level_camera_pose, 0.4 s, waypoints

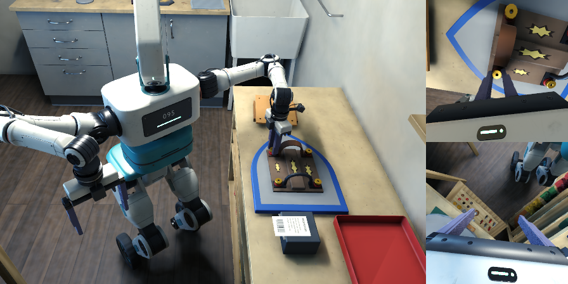R -295 824 600, 0 100 0, 79 0 61, 128. L 271 967 1057, 0 100 -1, 35 -1 -94, 26. Base. Camera 1829, 2 66 75, 100 -2 0
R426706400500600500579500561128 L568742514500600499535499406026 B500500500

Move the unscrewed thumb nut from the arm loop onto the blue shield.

L568740514500600499549499413000
